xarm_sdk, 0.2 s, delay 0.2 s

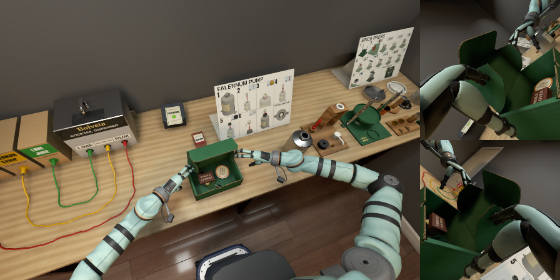R 513 -140 1018, 36 54 -76, 42 64 64, 81, tips 13 -11 103, 19 89 104, 3 90 105. L 512 116 1019, 36 -53 -77, -43 64 -64, 81, tips 13 11 103, 18 -89 104, 3 -90 106. Base. Camera 226 150 1797, 47 -20 -86, -33 -94 5
right.set_servo_cartesian([513.1, -139.9, 1018.1, 139.8, 0.1, 146.7])
right.set_gripper_position(850)
right.move_thumb(12.8, -11.0, 103.1)
right.move_index(18.7, 89.1, 104.2)
right.move_middle(3.2, 89.6, 105.3)
left.set_servo_cartesian([512.0, 115.6, 1018.6, -140.1, 0.1, -146.2])
left.set_gripper_position(850)
left.move_thumb(13.3, 10.8, 102.9)
left.move_index(18.4, -89.3, 104.2)
left.move_middle(3.3, -89.5, 105.5)
base.move(0.0, 0.0, 0.0)

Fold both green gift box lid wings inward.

right.set_servo_cartesian([522.8, -184.2, 1019.2, 139.9, 0.1, 148.2])
right.move_thumb(13.0, -10.6, 103.7)
right.move_index(19.7, 90.3, 104.4)
right.move_middle(3.3, 89.7, 105.3)
left.set_servo_cartesian([522.5, 158.8, 1020.2, -140.2, -0.3, -148.1])
left.move_thumb(13.2, 11.2, 103.7)
left.move_index(19.3, -90.9, 103.7)
left.move_middle(3.3, -89.5, 105.6)
base.move(0.0, -0.1, 0.0)
